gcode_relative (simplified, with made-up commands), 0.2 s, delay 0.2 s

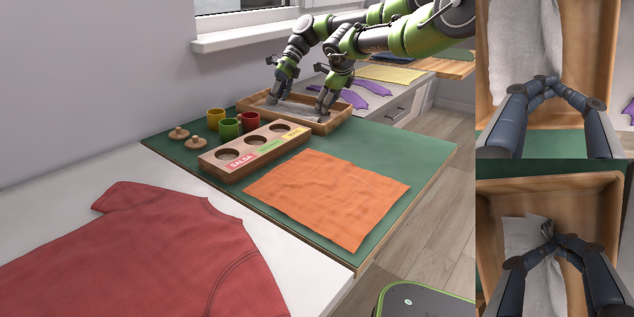R 688 -280 819, 27 -5 -96, -17 -98 0, 0, tips 0 -6 142, 12 5 144, -12 5 145. L 518 -249 820, 29 -9 -95, -29 -96 0, 0, tips 0 5 142, 12 -3 144, -12 -4 145. Base. Camera 322 671 1173, 42 -76 -50, -88 -47 -3

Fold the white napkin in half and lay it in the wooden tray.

T2 G91 G1 X-0.3 Y-0.6 Z0.0
